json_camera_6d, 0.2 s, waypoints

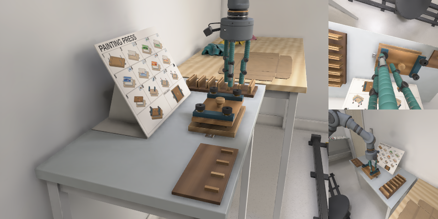R 228 -98 1038, 1 92 39, 55 32 -77, 42. Base. Camera 416, -2 -93 -37
{"arm": {"position": [0.228, -0.098, 1.038], "rotation": [0.835, -0.222, 0.503, 0.550, 0.315, -0.773], "gripper": 0.042}, "base": [0.000, 0.000, 0.000]}

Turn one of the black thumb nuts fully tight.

{"arm": {"position": [0.246, -0.064, 1.045], "rotation": [0.693, -0.282, 0.663, 0.720, 0.247, -0.648], "gripper": 0.042}, "base": [0.000, 0.000, 0.000]}
